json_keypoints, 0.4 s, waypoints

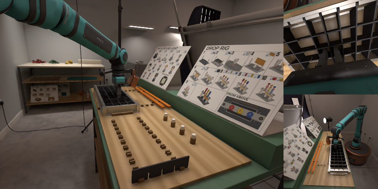R 637 393 46, 1 0 -100, 17 98 0, 20. Camera 314 -360 299, 52 81 -27, 85 -53 5
{"arm": {"points": [636.6, 393.1, 166.5, 633.7, 373.3, 46.5, 640.7, 412.4, 46.5]}}

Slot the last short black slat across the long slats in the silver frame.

{"arm": {"points": [634.7, 382.2, 196.5, 632.7, 362.1, 76.5, 639.7, 401.3, 76.4]}}
